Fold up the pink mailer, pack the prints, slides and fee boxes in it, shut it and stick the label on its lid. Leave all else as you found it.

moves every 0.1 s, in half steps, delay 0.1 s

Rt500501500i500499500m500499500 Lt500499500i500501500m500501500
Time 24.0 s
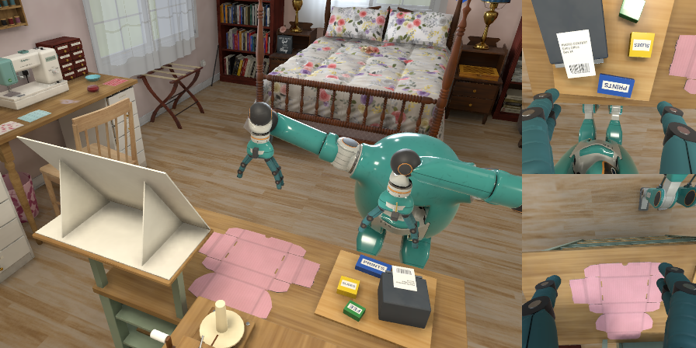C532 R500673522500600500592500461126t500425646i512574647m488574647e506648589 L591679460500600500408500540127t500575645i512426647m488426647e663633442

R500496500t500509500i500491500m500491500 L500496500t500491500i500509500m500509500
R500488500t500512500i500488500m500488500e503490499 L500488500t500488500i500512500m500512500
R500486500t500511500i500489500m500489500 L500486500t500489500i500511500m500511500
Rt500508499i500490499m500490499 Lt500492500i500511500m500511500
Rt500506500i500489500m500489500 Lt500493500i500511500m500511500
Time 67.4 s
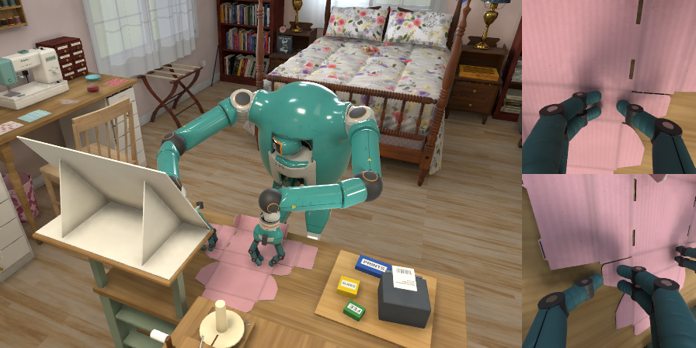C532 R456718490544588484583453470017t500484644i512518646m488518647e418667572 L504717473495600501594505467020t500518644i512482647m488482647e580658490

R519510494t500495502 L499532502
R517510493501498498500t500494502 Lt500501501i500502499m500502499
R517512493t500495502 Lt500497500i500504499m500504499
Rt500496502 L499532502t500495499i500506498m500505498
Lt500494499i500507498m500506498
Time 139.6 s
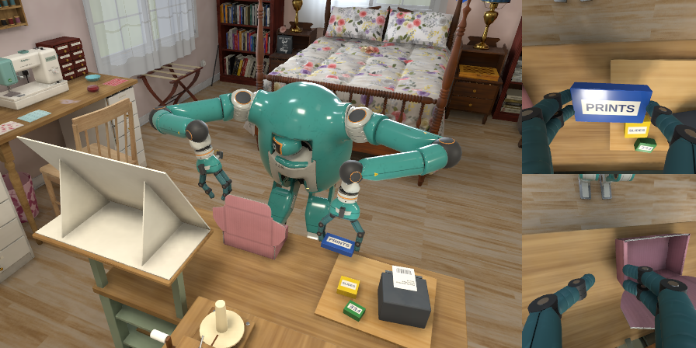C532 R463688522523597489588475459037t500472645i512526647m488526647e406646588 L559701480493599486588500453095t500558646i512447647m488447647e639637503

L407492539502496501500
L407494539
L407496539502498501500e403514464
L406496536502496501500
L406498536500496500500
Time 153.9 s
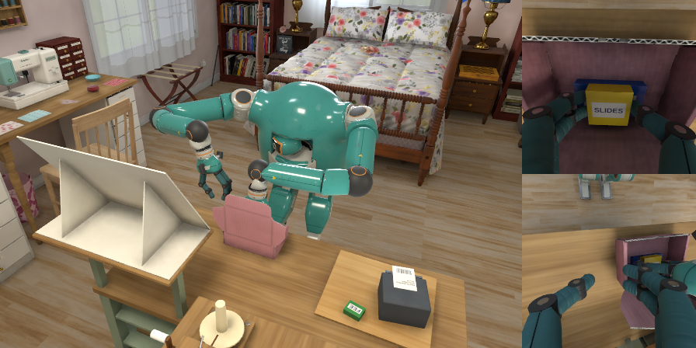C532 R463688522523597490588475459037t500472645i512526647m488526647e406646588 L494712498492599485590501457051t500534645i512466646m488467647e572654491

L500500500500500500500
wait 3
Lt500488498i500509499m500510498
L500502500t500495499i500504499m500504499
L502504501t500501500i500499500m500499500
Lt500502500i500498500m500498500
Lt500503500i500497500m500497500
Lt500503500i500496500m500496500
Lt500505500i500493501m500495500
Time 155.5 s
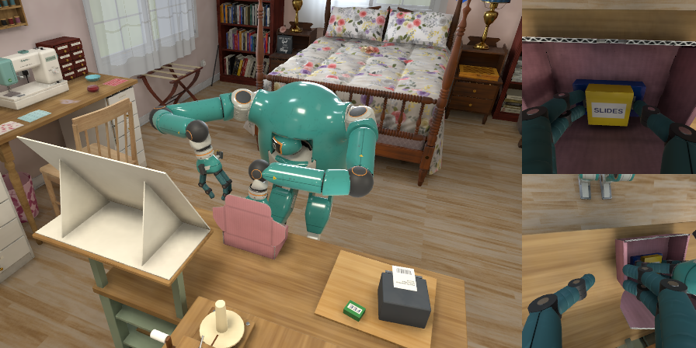C532 R463688522523597490588475459037t500472645i512526647m488526647e406646588 L494712499492599485590501457065t500541645i512460646m488460646e572654491

L501494503i500494501
L504476505
L513456505i500502500
L535448503501500498500i500505499
L559452500504498497500
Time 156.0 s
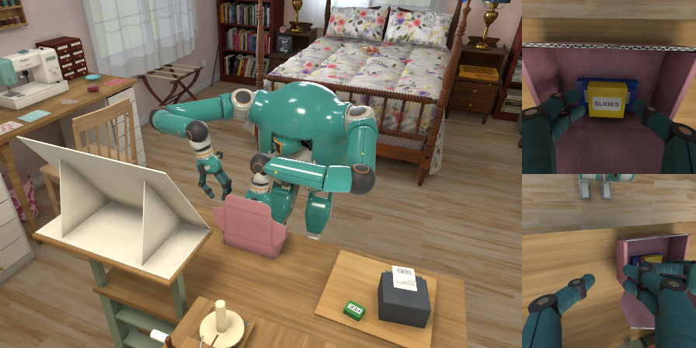C532 R463688522523597489588475459037t500472645i512526647m488526647e406646588 L498704499493599485590500457067t500541645i512456647m488460646e575650489

L579466497
L595480492504498497500
L600490483504500497500
L600496474504504497500
L599500467504508497500e606482514
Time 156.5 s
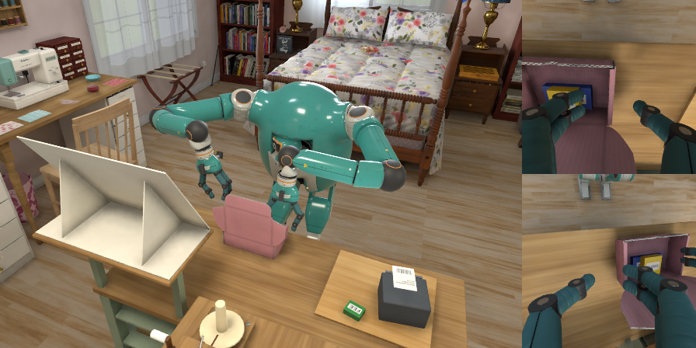C532 R463688522523597489588474459037t500472645i512526647m488526647e406646588 L521699496494599488590500457065t500541645i512459646m488460646e594647488

L595502462502508496500e601478520
L585502452501508498500
L571502438501510498500
L558504422503508499500
L545506411503508499500
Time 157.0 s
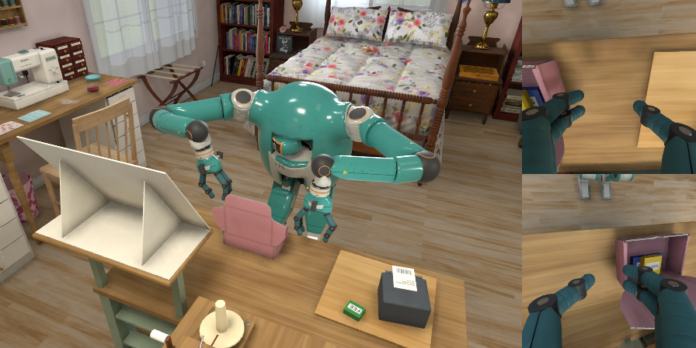C532 R463688522523597489588475459037t500472645i512526647m488526647e406646588 L543699483494599490586500450065t500541645i512459646m488460646e620643493

L540506404501508498500
L537506402501506498500
L537506402499506497500
L536506403499508497500
L538506403501508498500
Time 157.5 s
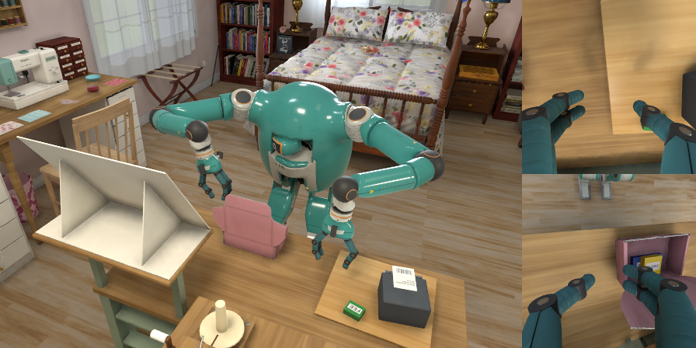C532 R463688522523597489588475459037t500472645i512526647m488526647e406646588 L554701456495600492583500444065t500541645i512459646m488460646e624643495

L538506403500508500500
L534506407498508499500
L531506412498506499500e460500485
L525506432498504499500
L518502453498504499500
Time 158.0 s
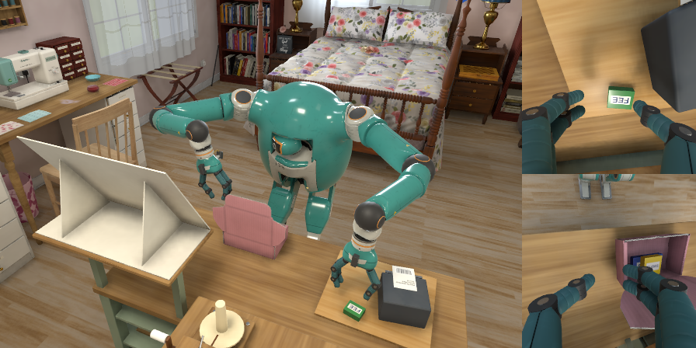C532 R463688522523597489588475459037t500472645i512526647m488526647e406646588 L563703431494600494579501439065t500541645i512459646m488460646e616645492

L508502477
L502500492
hold
hold
L499508502i500501500
L497520501
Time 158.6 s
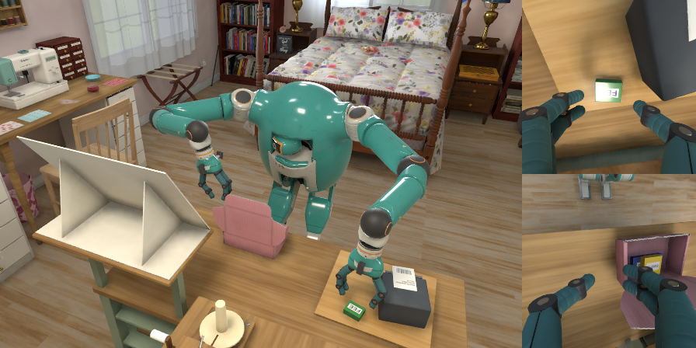C532 R463688522523597490588475459037t500472645i512526647m488526647e406646588 L564703426495600493578500438065t500541645i512459646m488460646e613645490

L497532501500502500500
L497538501
L499540502
L499534502500502500500
L499524502
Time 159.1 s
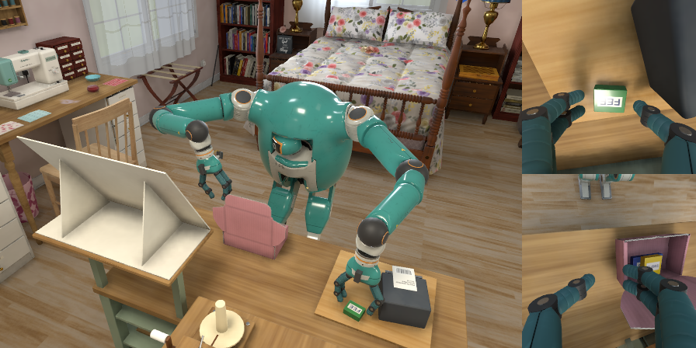C532 R463688522523597490588475459037t500472645i512526647m488526647e406646588 L564712427494600493577500437065t500541645i512460646m488460646e612650491

L500516500
hold
L500502500
hold
hold
hold
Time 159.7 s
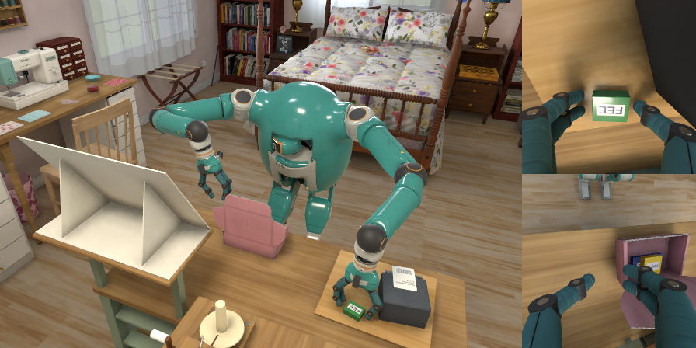C532 R463688522523597490588475459037t500472645i512526647m488526647e406646588 L564715427494600493577500436065t500541645i512460646m488460646e612651491

hold
Lt500492500i500508500m500508500
L501500498t500488500i500512500m500512500
Lt500488500i500512500m500512500
Lt500488500i500512500m500512500
Lt500498500i500501500m500504500
Lt500495498i500503499m500503499
L500496500t500490497i500506498m500506498
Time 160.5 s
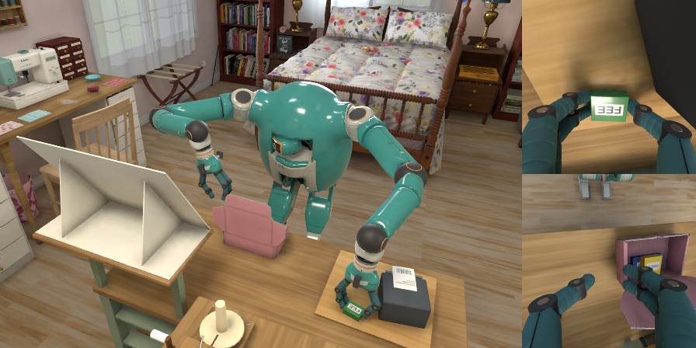C532 R463688522523597489588475459037t500472645i512526647m488526647e406646588 L564715427494600493577500436045t500532646i512470647m488470647e611651491

L499488502500498500500t500486496i500510498m500509497
L497470505m500510498
L495456513t500486497i500511498m500511498
L486456535500498500500
L478464558500496500500
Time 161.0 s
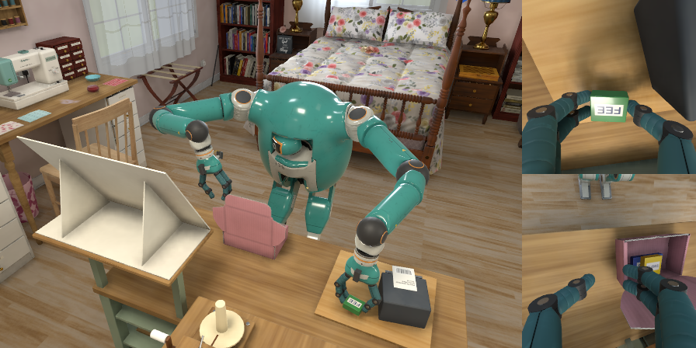C532 R463688522523597490588475459037t500472645i512526647m488526647e406646588 L563709428494600493578500437043t500530645i512470646m488470646e613648491

L470476577500494500500e540480515
L465486590499492502500e536482513
L463490594499492502500
L465492595502492501500
L462490596502492501500
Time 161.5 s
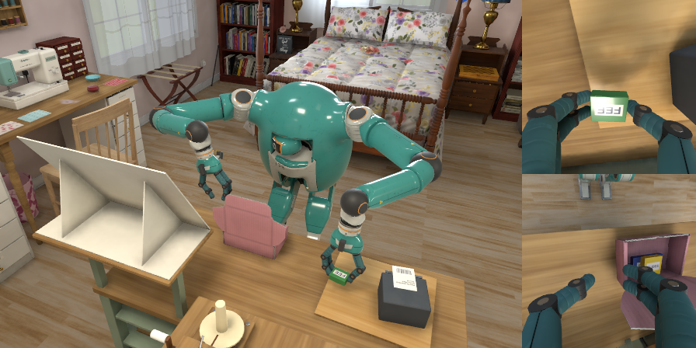C532 R463688522523597490588475459037t500472645i512526647m488526647e406646588 L555703452494599491582499442043t500530645i512470646m488470647e624643494

L462492596499492502500
L462490596499492502500
L462490593502492501500
L457492588502492501500
L449494582499492502500e463500485
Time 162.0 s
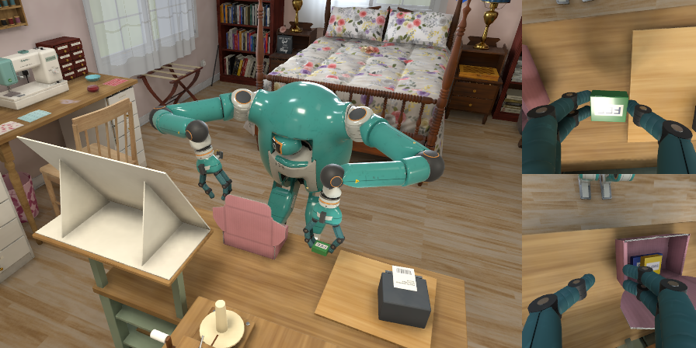C532 R463688522523597490588475459037t500472645i512526647m488526647e406646588 L545700478494599490586500449043t500530645i512470646m488470647e622643494

L435494570499492502500
L421496555500492500500
L411500543502492501500
L407500539502492501500
L406500540502492501500
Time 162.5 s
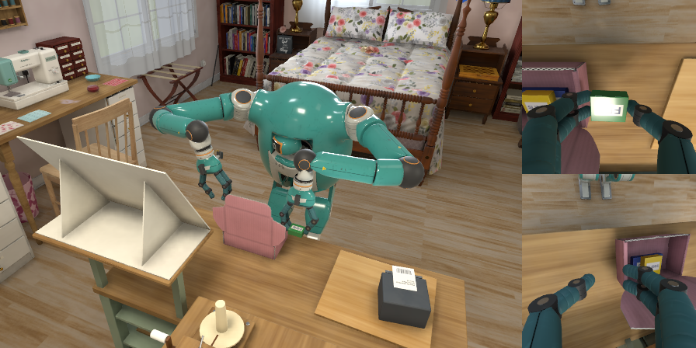C532 R463688522523597490588475459037t500472645i512526647m488526647e406646588 L528699493495599489589500455043t500530645i512470646m488470647e605646489

L408502544502494501500
L415504548503496499500
L423506547505500498500
L442506537
L464504524503500499500e460496508
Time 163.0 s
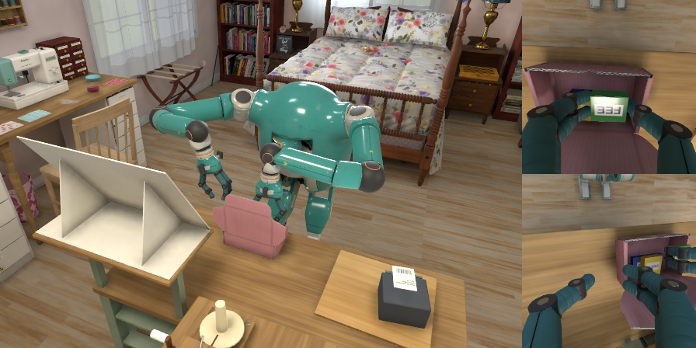C532 R463688522523597490588475459037t500472645i512526647m488526647e406646588 L504700506496600491591500459043t500530645i512470646m488470647e578649489

L483500511
hold
hold
hold
L502510501
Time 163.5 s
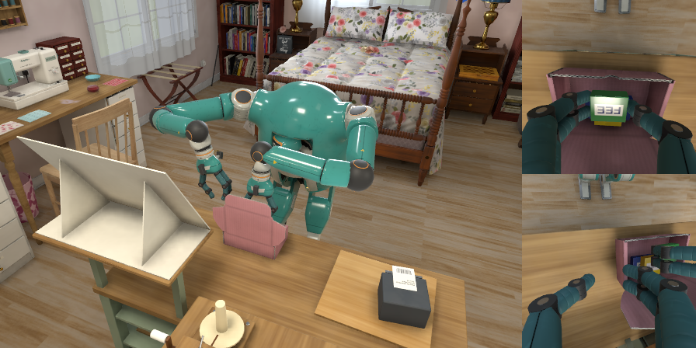C532 R463688522523597490588475459037t500472645i512526647m488526647e406646588 L499700509497600492591500459043t500530645i512470646m488470647e572648490

L503520504
L503532504
L503540504
L503546504500502500500
L501544503
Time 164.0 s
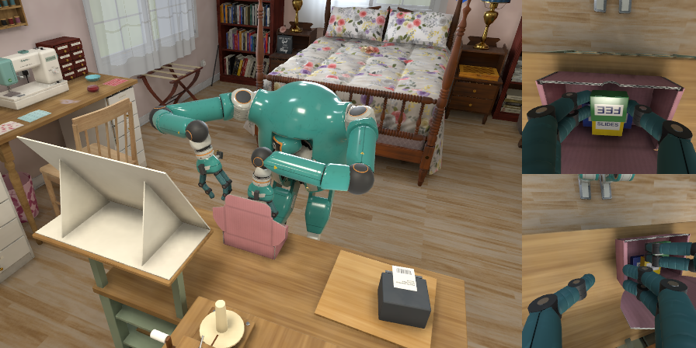C532 R463688522523597490588475459037t500472645i512526647m488526647e406646588 L500708510497600493591500459043t500530645i512470646m488470647e573654491

L500538500
L500530500
L500522500
L500514500
L500508500
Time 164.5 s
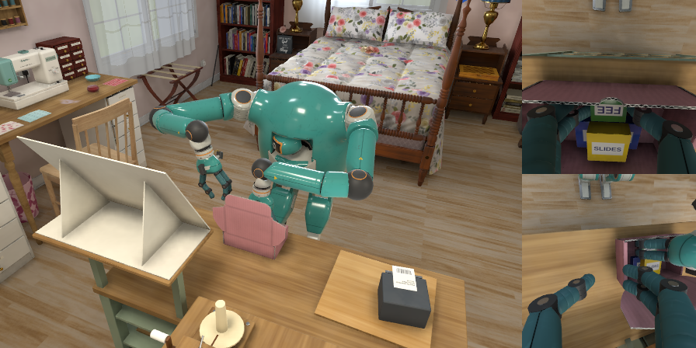C532 R463688522523597490588475459037t500472645i512526647m488526647e406646588 L500717510497600493591500458043t500530645i512470646m488470647e573658491

L500506500
hold
hold
L500500500
hold
hold
hold
L500500500
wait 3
R499498497497494501500t500505500i500495500m500495500 Lt500491498i500507499m500508499
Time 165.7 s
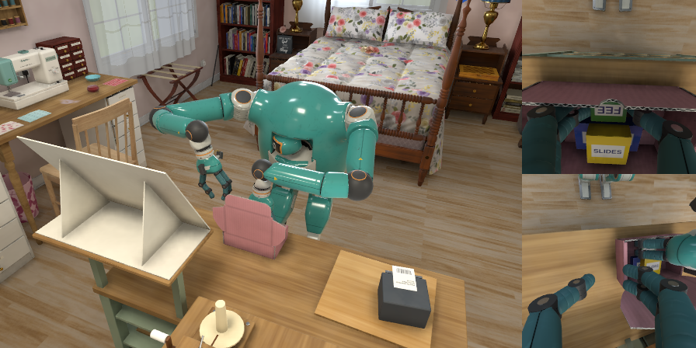C532 R463688522523597490588475459037t500472645i512526647m488526647e406646588 L499717510496600493591500458043t500530645i512470646m488470647e573658491

R496496495495488502500 Lt500497500i500502500m500502500
R492492494491480504500i500495500m500495500 Lt500501500i500499500m500499500
R490488493489472508500i500498500 L500498500t500502500i500498500m500498500
R491486491486468509500t500506498i500495498m500495498 L503482499t500503500i500497500m500497500
R492484489486466509500t500502500i500499500m500498500 L503460499t500504500i500496500m500495500
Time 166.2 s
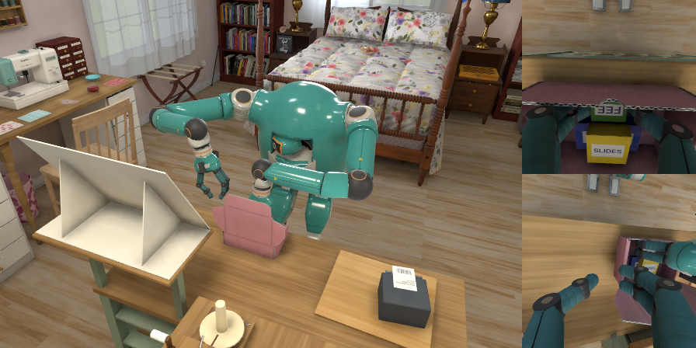C532 R461686521521597487594476478026t500477645i512521646m488521647e406645588 L500716510497600493591500458048t500533646i512468647m488468647e573658491

R490484490485466510500t500505499i500496499m500496499 L503444499t500505500i500495500m500495500
R490486490484466509500t500499501i500501501m500500501 L503438499
R489486492485468508500m500502501 L501448498
R490488493487470507500 L500468500
R492490494490478506500 L500486500
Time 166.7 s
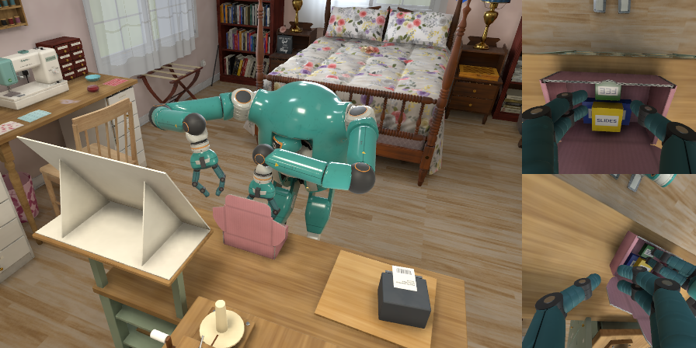C532 R458682518519596480598483512022t500480645i512519646m488519647e406644589 L500702510496600492591500458057t500538646i512463647m488464647e573651490

R496494495493486505500
R497496496496492503500t500499500
L500500500
R500500500
hold
L503498499t500496500i500504500m500504500
R499500497496496498500 L506494497497506501500t500488500i500512500m500512500
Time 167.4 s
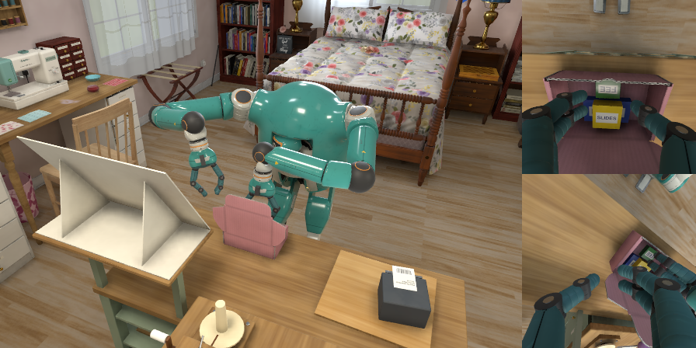C532 R458681517519596478597486522024t500479645i512520646m488520647e406644589 L500701510497600492591500458058t500538646i512463647m488463647e573650490

R499498493492490498500 L514488491495514504500t500488500i500512500m500512500
R497496489488480496500 L526480485492524507500t500488500i500512500m500513500
R495496484483472493500 L538474480488532510500t500497499i500503499m500503499
R495496484479470493500 L542470477487538511500t500493498i500506499m500506499
R495496484479468493500 L545468476485542510500t500498500i500501500m500502500
